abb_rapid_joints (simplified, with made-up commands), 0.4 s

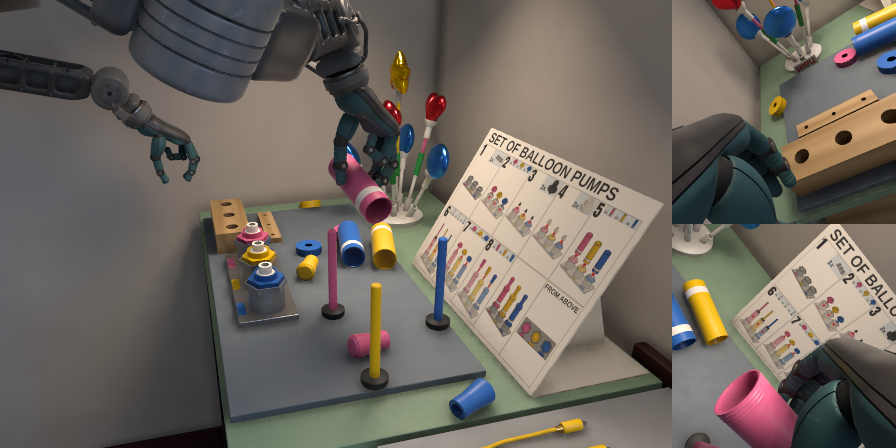R joints 56 35 -78 101 42 -80 50, 504 -106 1006, -26 -18 -95, 93 20 -29, 38, tips 15 19 124, 24 72 125, 7 72 125, -10 42 56. L joints -55 13 14 130 11 -40 14, 237 355 894, 0 0 -100, -98 -19 0, 32, tips 15 -23 124, 24 -70 126, 7 -70 125, -10 -40 66. Torso joints 532. Base. Camera 246 -913 1285, 25 89 -38, 96 -27 -1
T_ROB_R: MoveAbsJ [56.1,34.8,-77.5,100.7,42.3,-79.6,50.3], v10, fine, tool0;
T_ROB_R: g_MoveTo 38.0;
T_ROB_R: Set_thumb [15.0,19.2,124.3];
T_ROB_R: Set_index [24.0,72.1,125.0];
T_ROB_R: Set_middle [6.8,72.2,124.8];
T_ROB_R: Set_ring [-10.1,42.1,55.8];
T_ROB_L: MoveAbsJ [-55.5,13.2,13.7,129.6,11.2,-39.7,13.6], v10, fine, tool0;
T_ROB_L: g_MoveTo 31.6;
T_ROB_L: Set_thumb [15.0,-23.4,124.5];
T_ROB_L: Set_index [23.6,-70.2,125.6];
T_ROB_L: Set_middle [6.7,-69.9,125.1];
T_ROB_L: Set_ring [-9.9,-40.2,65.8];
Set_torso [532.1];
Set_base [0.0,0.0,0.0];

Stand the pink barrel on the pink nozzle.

T_ROB_R: MoveAbsJ [42.7,39.9,-70.2,112.0,39.7,-60.2,68.4], v300, fine, tool0;
T_ROB_R: g_MoveTo 23.4;
T_ROB_R: Set_thumb [18.3,54.7,113.0];
T_ROB_R: Set_index [21.8,54.1,120.1];
T_ROB_R: Set_middle [5.4,55.0,118.9];
T_ROB_R: Set_ring [-10.1,42.2,55.7];
T_ROB_L: MoveAbsJ [-55.5,13.1,13.8,129.8,11.2,-39.9,13.7], v10, fine, tool0;
T_ROB_L: g_MoveTo 31.7;
T_ROB_L: Set_thumb [15.0,-23.5,124.5];
T_ROB_L: Set_index [23.8,-70.8,125.7];
T_ROB_L: Set_middle [6.5,-70.6,125.1];
T_ROB_L: Set_ring [-9.9,-40.2,65.9];
Set_torso [530.8];
Set_base [-0.1,0.0,0.0];
